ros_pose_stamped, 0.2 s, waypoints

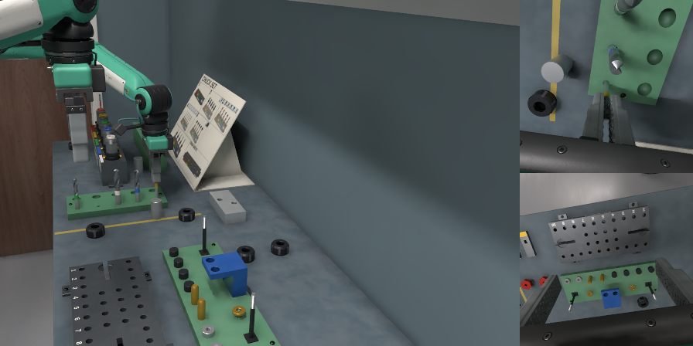R 461 -426 333, 0 0 -100, 0 100 0, 110. L 659 -14 84, 0 0 -100, 2 100 0, 7. Base. Camera 436 -1146 568, 39 84 -38, 91 -40 6
right_pose: {position: {x: 0.4612, y: -0.4256, z: 0.3331}, orientation: {x: 0.000, y: 1.000, z: 0.000, w: 0.002}}
right_gripper: {position: 0.1100}
left_pose: {position: {x: 0.6592, y: -0.0139, z: 0.0844}, orientation: {x: 0.009, y: 1.000, z: 0.000, w: 0.001}}
left_gripper: {position: 0.0068}
base: {forward: 0.0000, left: 0.0000, turn_left: 0.000}

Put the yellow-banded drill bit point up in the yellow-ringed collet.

right_pose: {position: {x: 0.4610, y: -0.4253, z: 0.3333}, orientation: {x: 0.000, y: 1.000, z: 0.000, w: 0.002}}
left_pose: {position: {x: 0.6577, y: -0.0062, z: 0.1169}, orientation: {x: 0.009, y: 1.000, z: 0.001, w: 0.002}}
left_gripper: {position: 0.0000}
base: {forward: 0.0000, left: 0.0001, turn_left: 0.000}
